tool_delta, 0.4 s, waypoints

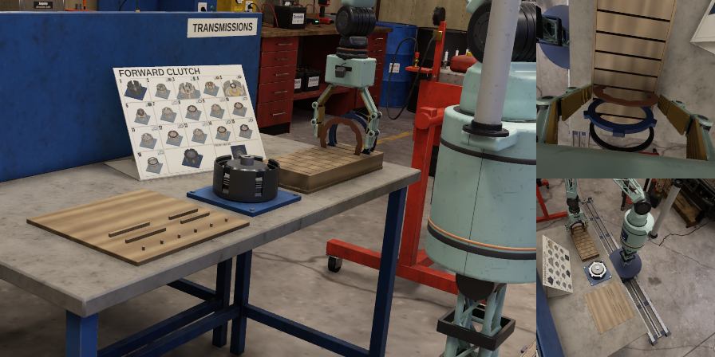R 254 462 2148, 0 100 -1, -81 1 59, 155. Camera 535, 2 27 96, 100 -8 0

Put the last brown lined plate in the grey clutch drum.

R500500508499500500500
